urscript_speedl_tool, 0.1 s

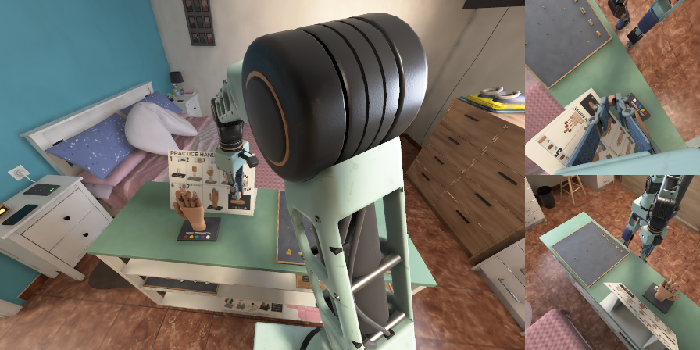R -86 445 437, 0 100 0, -43 0 -90, 17. Base. Camera 1544, 0 65 76, 100 0 0

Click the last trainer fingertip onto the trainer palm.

speedl(in_tool([-0.232, 0.033, -0.109, 0.01, 0.03, -0.71]), a=5)
rq_move(255)
set_base([0.000, 0.000, 0.00])
